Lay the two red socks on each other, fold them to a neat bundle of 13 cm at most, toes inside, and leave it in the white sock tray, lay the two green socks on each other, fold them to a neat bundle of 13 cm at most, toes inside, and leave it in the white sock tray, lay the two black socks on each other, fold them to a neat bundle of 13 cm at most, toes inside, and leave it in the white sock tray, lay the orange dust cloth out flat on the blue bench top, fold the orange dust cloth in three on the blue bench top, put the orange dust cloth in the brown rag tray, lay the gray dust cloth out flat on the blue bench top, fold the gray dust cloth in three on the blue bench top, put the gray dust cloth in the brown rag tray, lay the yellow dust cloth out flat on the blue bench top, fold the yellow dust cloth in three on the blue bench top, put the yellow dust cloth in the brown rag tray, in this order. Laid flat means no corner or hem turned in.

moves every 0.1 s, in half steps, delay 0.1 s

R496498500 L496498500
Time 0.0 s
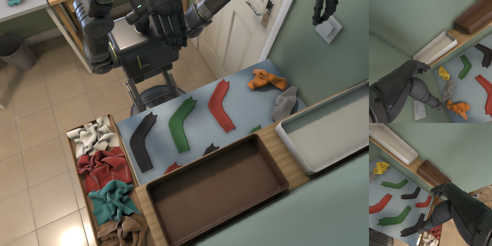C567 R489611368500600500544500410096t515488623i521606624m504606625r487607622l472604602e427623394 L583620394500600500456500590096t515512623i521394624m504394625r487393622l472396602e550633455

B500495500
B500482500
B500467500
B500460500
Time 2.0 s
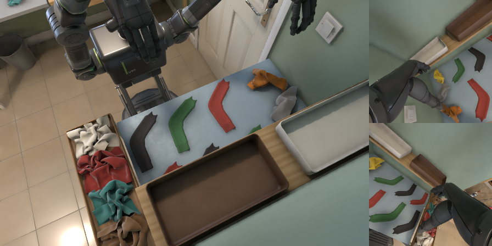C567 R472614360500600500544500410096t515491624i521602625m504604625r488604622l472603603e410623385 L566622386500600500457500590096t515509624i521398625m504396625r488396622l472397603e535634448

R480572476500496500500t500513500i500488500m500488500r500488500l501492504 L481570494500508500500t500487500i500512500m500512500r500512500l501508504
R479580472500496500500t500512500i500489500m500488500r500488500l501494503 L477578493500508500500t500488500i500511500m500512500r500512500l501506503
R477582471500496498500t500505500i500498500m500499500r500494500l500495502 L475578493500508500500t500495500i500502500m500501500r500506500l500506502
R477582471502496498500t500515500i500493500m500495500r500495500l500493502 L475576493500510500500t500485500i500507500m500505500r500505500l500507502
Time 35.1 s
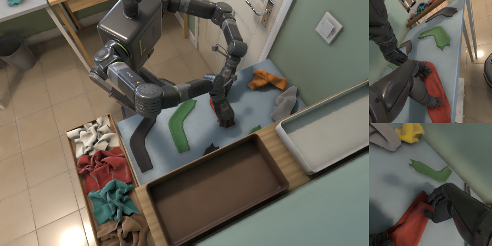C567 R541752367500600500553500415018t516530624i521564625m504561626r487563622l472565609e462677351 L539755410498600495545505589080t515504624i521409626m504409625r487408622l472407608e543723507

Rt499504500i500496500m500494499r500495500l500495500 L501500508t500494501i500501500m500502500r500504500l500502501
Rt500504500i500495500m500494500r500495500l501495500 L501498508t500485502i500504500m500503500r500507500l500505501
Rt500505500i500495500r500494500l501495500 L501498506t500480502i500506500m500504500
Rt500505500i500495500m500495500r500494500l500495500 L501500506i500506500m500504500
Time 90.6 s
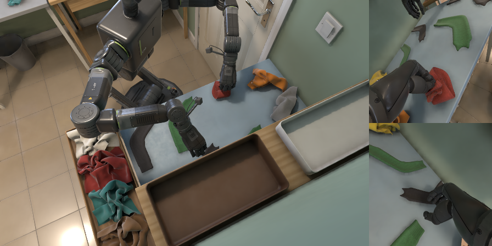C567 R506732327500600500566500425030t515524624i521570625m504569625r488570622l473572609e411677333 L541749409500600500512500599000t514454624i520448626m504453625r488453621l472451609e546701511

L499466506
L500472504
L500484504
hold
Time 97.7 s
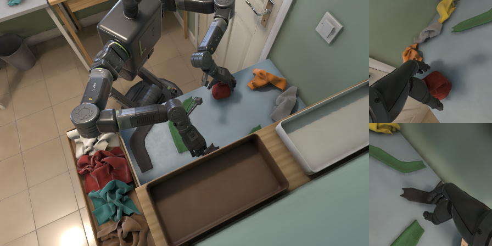C567 R506732327500600500566500425030t515524624i521570625m504569625r488570622l473572609e411677333 L538747406500600500400500507096t515512623i521394624m504394626r487394622l472396602e541691481

L500530504
L498528504
L498524504
L498516502
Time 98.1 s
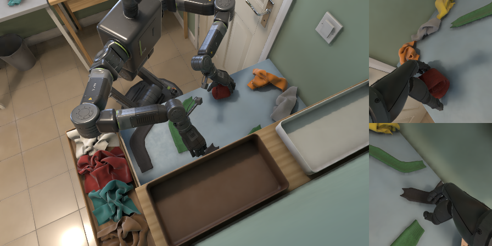C567 R506732327500600500566500425030t515524624i521570625m504569625r488570622l473572609e411677333 L538753406500600500400500507096t515512623i521394624m504394626r487394622l472396602e541695481

L500508502e498498498
hold
hold
hold
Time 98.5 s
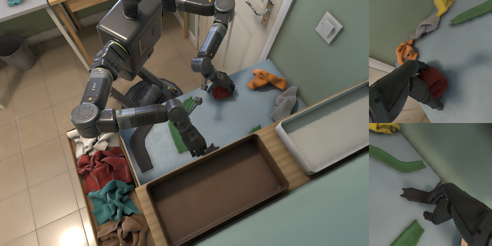C567 R506732327500600500566500425030t515524624i521570625m504569625r488570622l473572609e411677333 L538755406500600500400500507096t515512623i521394624m504394626r487394622l472396602e541694481

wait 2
Lt500491501i500509501m500505499r500504500l500504502
Lt500485501i500515501m500511499r500510500l500508504
Lt500485501i500515501m500512500r500511500l500510505
Lt500488500i500513500m500513500r500511500l500510504
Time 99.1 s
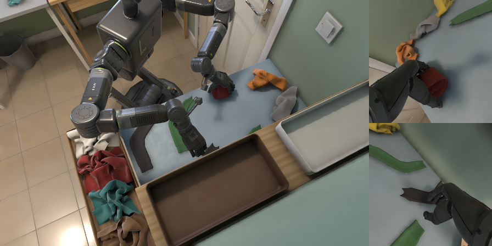C567 R506732327500600500566500425030t515524624i521570625m504569625r488570622l473572609e411677333 L538755406500600500400500507082t515501624i521406625m504401625r487401622l473404606e541694481

Lt500487500i500513500m500513500r500511500l500512502
Lt500487500i500512500m500512500r500511500l500511501
Lt500488500i500506500m500512500r500511500l500511500
Lt500497500i500505500m500511500r500512500l500504500
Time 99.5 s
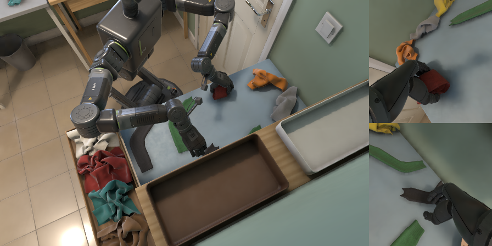C567 R506732327500600500566500425030t515524624i521570625m504569625r488570622l473572609e411677333 L538755406500600500400500507052t515486624i521421625m504417625r487414622l473418609e541694481

Lt500498500i500504500m500505500r500505500l500504500
Lt500502500i500501500m499500500r500505500
Lt500496500i500502500m499500500r500506500l500505500
Lt500494499i500502500m500501500
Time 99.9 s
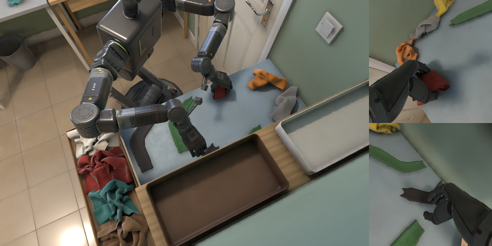C567 R506732327500600500566500425030t515524624i521570625m504569625r488570622l473572609e411677333 L538755406500600500400500507045t515484625i521424625m504423625r488423622l472423609e541694481

hold
Lt500495499i500503500m500502500r500503500l500503500
Li500503500m500502500r500503500l500503500
Lm500502500r500503500l500503500
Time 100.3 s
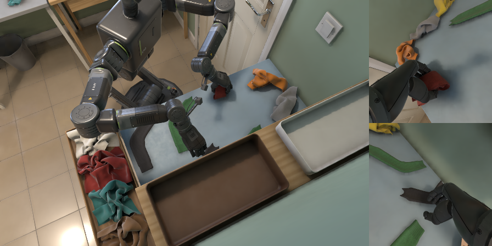C567 R506732327500600500566500425030t515524624i521570625m504569625r488570622l473572609e411677333 L538755406500600500400500507035t515477624i521428625m504426625r488430622l472428609e541694481

Lm500502500r500503500l500502500
Lt500500501l500502500
hold
Lm500501500r500502500l500502500
Li500501500
Lm500501500l500502500
Lm500501500r500501500
Li500501500r500501500
Lm500501500
hold
Li500501500r500501500l500501500
hold
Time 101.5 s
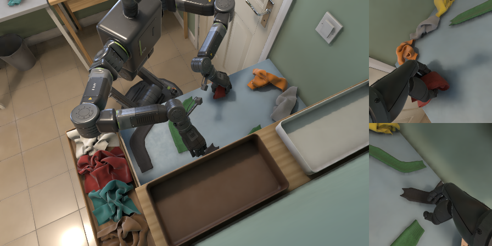C567 R506732327500600500566500425030t515524624i521570625m504569625r488570622l473572609e411677333 L538755406500600500400500507033t515478625i521430625m504429625r488435622l472433609e541694481

hold
Lt500499500m500501500
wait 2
L500494502i500501500r500501500
L500492502l500501500
L500486502t500499500
L500480502
L500476502
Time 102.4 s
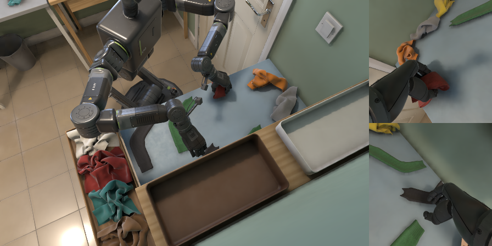C567 R506732327500600500566500425030t515524624i521570625m504569625r488570622l473572609e411677333 L538754406500600500400500507031t515477625i521431625m504430625r488435622l472434609e541694481

L500474500r500501500
L500472500t500499500i500501500
L500468498500504500500
L500466496500510500500m500501501
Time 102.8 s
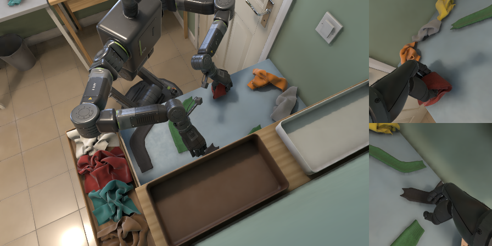C567 R506732327500600500566500425030t515524624i521570625m504569625r488570622l473572609e411677333 L539749406500600500400500507030t516476625i521431625m504430625r488436622l472434609e541691481

L501462492500516500500l501501500
L501460490500522500500t499499500m500501500
L501456486500528500500i500501500m500501500r500501500l500501500
L501458486500530500500t500498500l500501500
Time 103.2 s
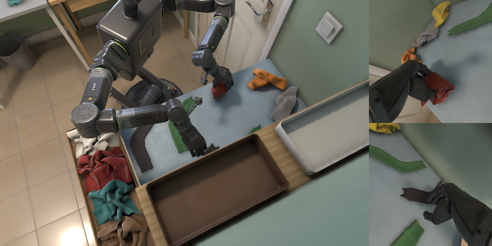C567 R506732327500600500566500425030t515524624i521570625m504569625r488570622l473572609e411677333 L539742403500600500402500519029t515476625i521432625m504431625r488436622l473435609e541687483

L501460486500530500500m500501500e501478512
L501466488498526500500i500501500r500501500l500501500e501480512
L501472492498520500500m500502500r500502500l500501500
L500484498500512500500t500499500i500501500l500501500
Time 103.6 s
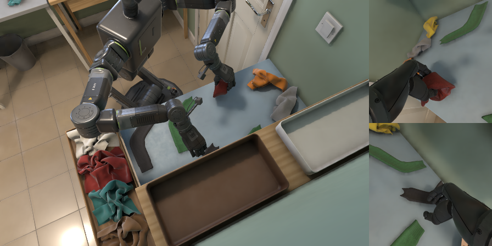C567 R506732327500600500566500425030t515524624i521570625m504569625r488570622l473572609e411677333 L539735400500600500407500537027t515474625i521433625m504432626r488438622l472436609e541683486

Li500501500l500501500
Lt500498500i500502500l500501500
Lm500501500r500501499l500501500
Ll500501500
Lt500499500i500501500m500501500r500502500l500502500
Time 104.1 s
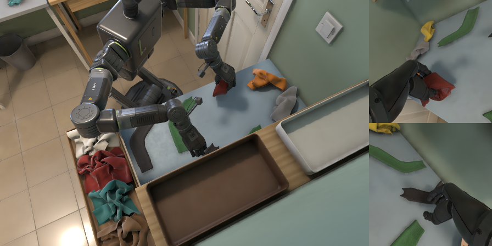C567 R506732327500600500566500425030t515524624i521570625m504569625r488570622l473572609e411677333 L539733400500600500409500541023t515473625i521435625m504434626r488440621l472438609e541683486

Lt500498500i500501500m500501500
hold
Li500501500m500501500
Li500502500m500502500r500501500l500501500
Lt499499500
L500500500498494500500r500502500l500501500
L503504494500486500500t500498500i500501500m500501500l500501500
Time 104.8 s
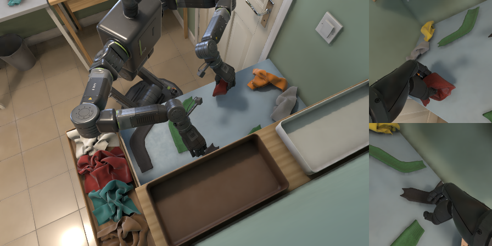C567 R506732327500600500566500425030t515524624i521570625m504569625r488570622l473572609e411677333 L539734400500600500408500539019t515471625i521437626m504437626r488442622l472440609e541683486

L505510490500478500500i500501500l500501500
L507514487500472500500i500502500m500501500r500501500l500502500
L507518487500472500500t500498500m500502500r500501500
L509520489500478500500r500502500
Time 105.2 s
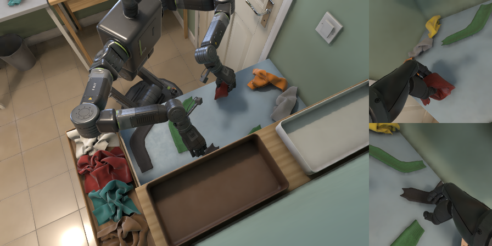C567 R506732327500600500566500425030t515524624i521570625m504569625r488570622l473572609e411677333 L541736397500600500403500525016t515470625i521438626m504437626r488443622l472441609e540684481

L511522493500484500500i500501500l500501500
L513522495498488498500t500498500i500502500m500501500l500501500
L514520498498492498500m500501500r500501500l500502500
L514520500500494500500t500498499m500502499r500502500
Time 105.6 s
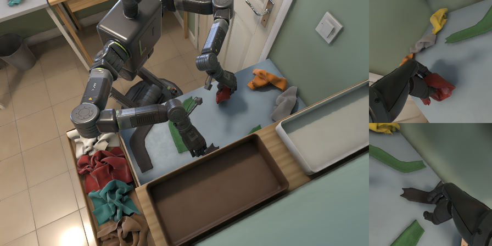C567 R506732327500600500566500425030t515524624i521570625m504569625r488570622l473572609e411677333 L543741395501600500401501515013t515468625i521440626m504439626r488445622l472443609e538687476

L514520500500496500500t500498499i500502499
L512520499m500502500l501501500
L512518499500498500500i500501500
L512518501e498506496
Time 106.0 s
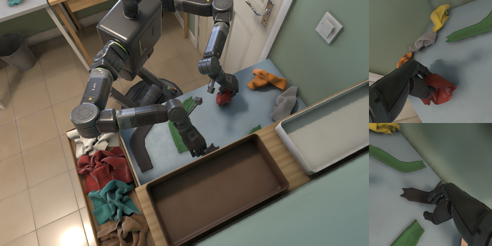C567 R506732327500600500566500425030t515524624i521570625m504569625r488570622l473572609e411677333 L546745395501600500401501512010t516466624i521442625m504441625r488446622l472444609e538690476

L510518501
L510518501
L508518503
L508516503
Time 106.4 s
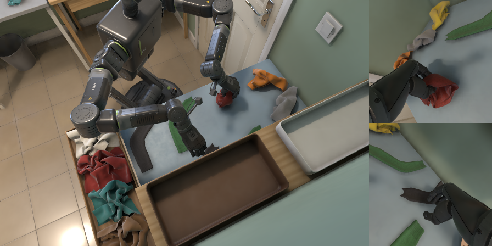C567 R506732327500600500566500425030t515524624i521570625m504569625r488570622l473572609e411677333 L548750394500600500401500512009t516466624i521442626m504442626r488446622l473445609e538692475

L506512503
L504508502
L502504502
hold
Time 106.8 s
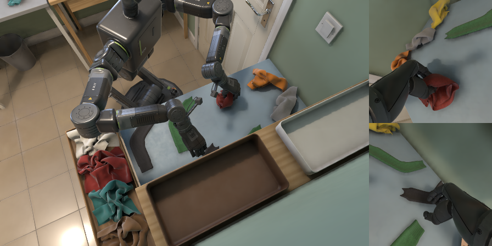C567 R506732327500600500566500425030t515524624i521570625m504569625r488570622l473572609e411677333 L549752394500600500401500512009t516466624i521442626m504442626r488447622l473445609e538693475

hold
L500498502
hold
Lm500499500
Lt499508501i500492501m500491501r499490502l498491502
Lt499523502i501476502m500479502r499473502l497477502
Lt500532500i500470500m500469500r500462499l499465499
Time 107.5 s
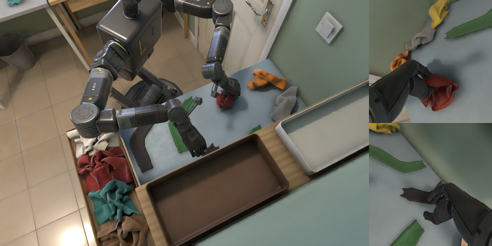C567 R506732327500600500566500425030t515524624i521570625m504569625r488570622l473572609e411677333 L549752394500600500401500512012t515467624i521440626m504439626r487445623l472443610e538694475

Lt500527499m500477499l501474497
Li500485498m500486498r501484498l501484496
Lm500493499r500494499l502492497
Ll501493497
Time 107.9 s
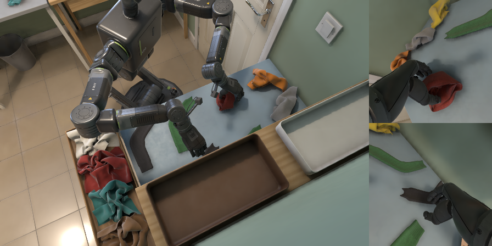C567 R506732327500600500566500425030t515524624i521570625m504569625r488570622l473572609e411677333 L549752394500600500401500512075t515500624i521409626m504409626r487407622l472411609e538694475

hold
Ll500498499
Ll500499500
hold
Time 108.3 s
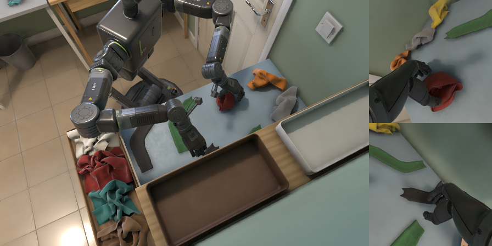C567 R506732327500600500566500425030t515524624i521570625m504569625r488570622l473572609e411677333 L549752394500600500401500512079t515501624i521406625m504406625r487406622l473404607e538694475

hold
hold
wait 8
L498492502
L496484502
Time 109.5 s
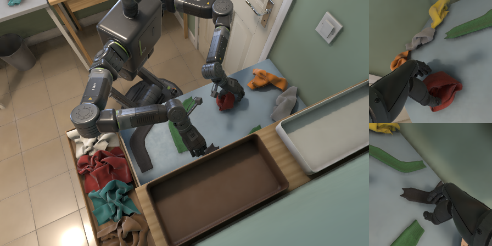C567 R506732327500600500566500425030t515524624i521570625m504569625r488570622l473572609e411677333 L549752394500600500401500512079t515501624i521406625m504406625r487405622l473404607e538694475

L496476502
L494472501
L496472504
L496472504
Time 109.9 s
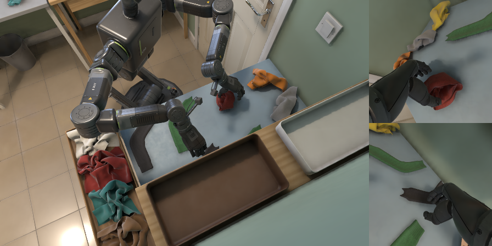C567 R506732327500600500566500425030t515524624i521570625m504569625r488570622l473572609e411677333 L548747394500600500401500512079t515501624i521406625m504406625r487405622l473404607e538691475

L496472504
L496474504
L495478506
L497482508e500484504
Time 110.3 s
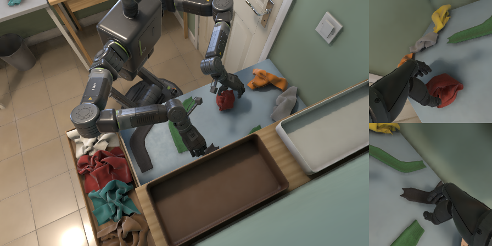C567 R506732327500600500566500425030t515524624i521570625m504569625r488570622l473572609e411677333 L548743395500600500401500512079t515501624i521406625m504406625r487405622l473404607e538689476

L497482508500504500500
L497482508500506500500
L497482510500508500500
L497482512500510500500
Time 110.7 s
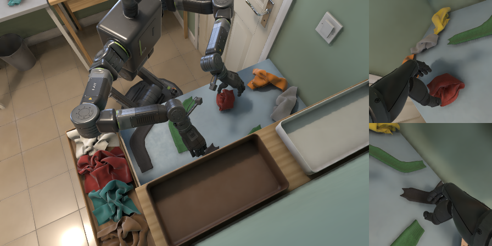C567 R506732327500600500566500425030t515524624i521570625m504569625r488570622l473572609e411677333 L547740396500600500401500515079t515501624i521406625m504406625r487405622l473404607e539687478

L498482516498514500500
L496482516498516500500
L498484518500520500500
L496484518500522500500
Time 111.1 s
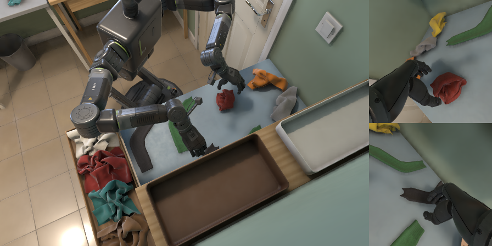C567 R506732327500600500566500425030t515524624i521570625m504569625r488570622l473572609e411677333 L547737398500600500403500526079t515501624i521406625m504406625r487405622l473404607e541685483

L498486520500524500500
L496486520500526500500
L498486522500528500500
L497486524500530500500
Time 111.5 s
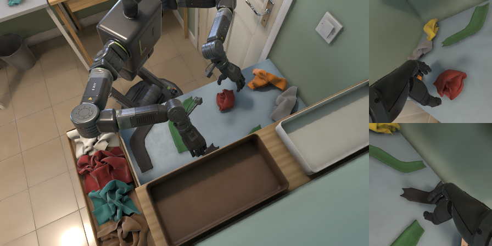C567 R506732327500600500566500425030t515524624i521570625m504569625r488570622l473572609e411677333 L546735401501600500408501540079t515501624i521406625m504406625r487405622l473404607e542685488

L497486526500532500500
L497488528500534500500e509498549
L497490528500536502500e507498549
L497492530500538502500
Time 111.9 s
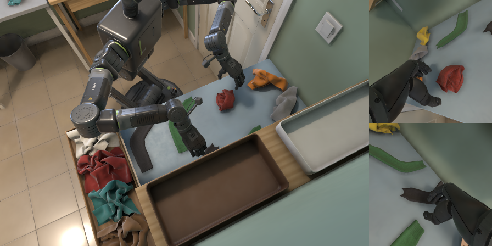C567 R506733327500600500566500425030t515524624i521570625m504569625r488570622l473572609e411677333 L546732406501600500420501560079t515501624i521406625m504406625r487405622l473404607e544685498

L497492530500540500500
L499494532500542500500
L499494530500540500500
L499494528500536500500
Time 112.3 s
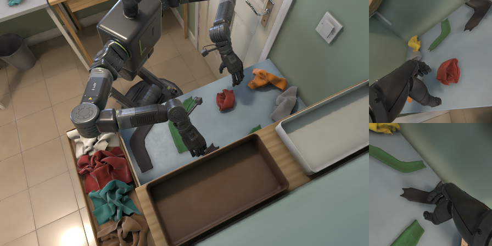C567 R506732327500600500566500425030t515524624i521570625m504569625r488570622l473572609e411677333 L546731412501600500442500582079t515501624i521406625m504406625r487405622l473404607e546687511

L498496522500528500500
L498496518498522500500
hold
L499498506500504502500
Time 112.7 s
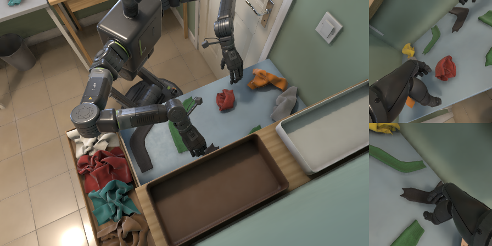C567 R506732327500600500566500425030t515524624i521570625m504569625r488570622l473572609e411677333 L546731415501600499456501590079t515501624i521406625m504406625r487405622l473404607e546688516

hold
hold
L500502504494506497500t500496500i500502500m500503500r500503500l500502501
L499506506487512493500t500491500i500508500m500508500r500508500l500507502
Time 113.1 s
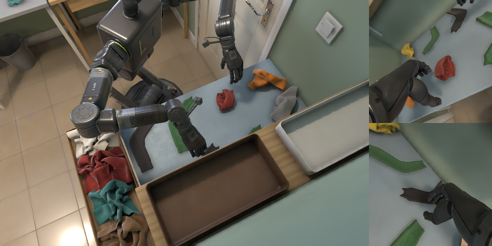C567 R506732327500600500566500425030t515524624i521570625m504569625r488570622l473572609e411677333 L546731415500600500456500590079t515501624i521406625m504406625r487406622l473405607e546688516

L499510508479518490500t500487500i500512500m500512500r500512500l500511502
L497510506473522489500t500487500i500512500m500512500r500512500l500510501
L497512506471524491500t500497500i500501500m500501500r500505500l500505500e493534550
L499514506471524493500t501488499i500505499m500503499r500505500l500504500e491534549
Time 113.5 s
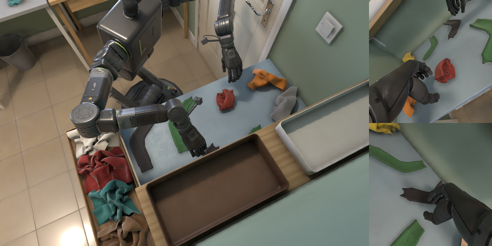C567 R506732327500600500566500425030t515524624i521570625m504569625r488570622l473572609e411677333 L546734415506598482471519594053t515487624i521419626m504419626r487419622l473417609e545695526

L499516506473520493500t500498500i500504500m500504500l500503500
L500518504474518495500t500497500m500505500
L500516502476516495500t500497500m500501500
L500518500476514495500t501486498i500507499m500502499
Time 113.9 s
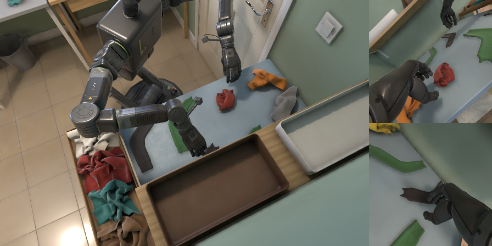C567 R506732327500600500566500425030t515524624i521570625m504569625r488570622l473572609e411677333 L546737415506593464484536592045t515483624i521422625m504422625r487422622l473420609e543702533

L500518500478512498500t500501500i500501500m500501500
L500518500480510498500i500499500
L501520494482508498500
L499522488482506498500
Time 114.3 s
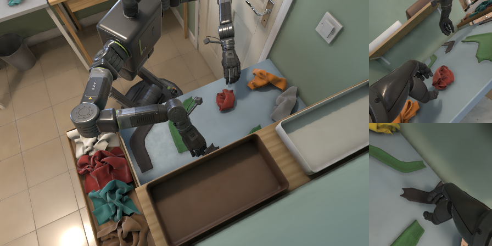C567 R506732327500600500566500425030t515524624i521570625m504569625r488570622l473572609e411677333 L546741414505587451492549587044t515482624i521423625m504423625r487422622l473420609e541707537

L500522480484504498500
L500520478486502499500
L500518480490502499500
L500518484
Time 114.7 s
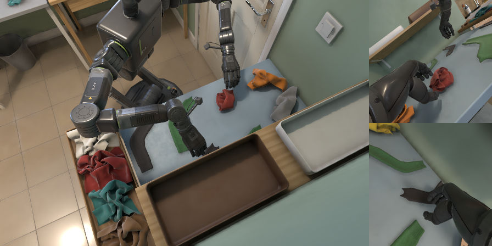C567 R506732327500600500566500425030t515524624i521570625m504569625r488570622l473572609e411677333 L546744410505582444494557582045t515483624i521423625m504423625r487422622l473420609e541712535

L500516486
L499516488
L501514490
L501512492
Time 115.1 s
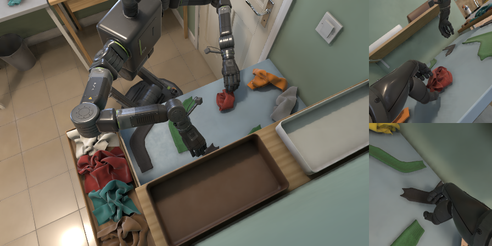C567 R506732327500600500566500425030t515524624i521570625m504569625r488570622l473572609e411677333 L546748407505582443494557582045t515483624i521423625m504423625r487422622l473420609e541715532

L500508496
L500506498
hold
hold
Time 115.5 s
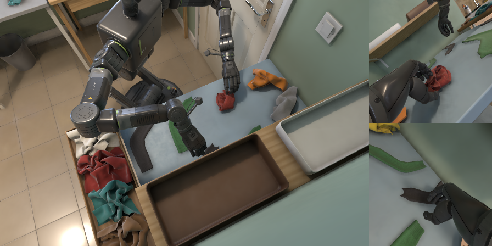C567 R506732327500600500566500425030t515524624i521570625m504569625r488570622l473572609e411677333 L547750406505582443494557582045t515483624i521423625m504423625r487422622l473420609e541717530

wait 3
Lt500497500i500503500m500503500r500504500l500504500
Lt500495500i500505500m500505500r500505500l500506500
Lm500505500r500505500
Lt500496500i500505500m500505500r500505500l500506500
Lt500497500i500505500m500505500r500505500l500505500
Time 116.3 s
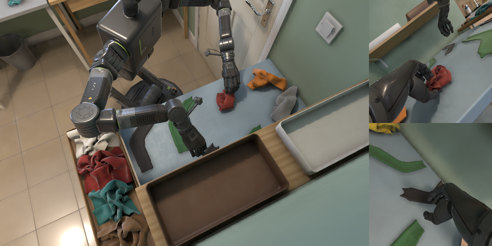C567 R506732327500600500566500425030t515524624i521570625m504569625r488570622l473572609e411677333 L547750406505582443494557582036t515479624i521428625m504427625r487427622l473425609e541717530

Lt500497500i500505500m500505500r500505500l500505500
Lt500496500i500505500m500505500r500505500l500505500
Li500505500m500505500r500505500l500505500
Lt500496500i500505500m500505500r500505500l500505500
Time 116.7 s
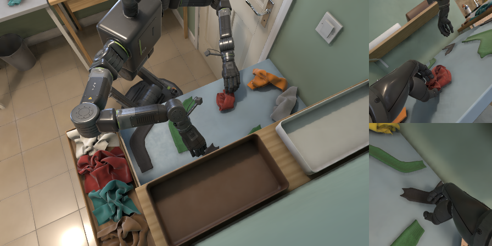C567 R506732327500600500566500425030t515524624i521570625m504569625r488570622l473572609e411677333 L547750406505582443494557582027t515475624i521434625m504434625r487433622l472432609e541717530

Lt500496500i500505500m500505500r500505500l500505500
Lt500496500i500505500m500505500r500505500l500505500
Lt500496500i500505500m500505500r500505500l500505500
Lt500496500i500505500m500505500r500506500l500505500
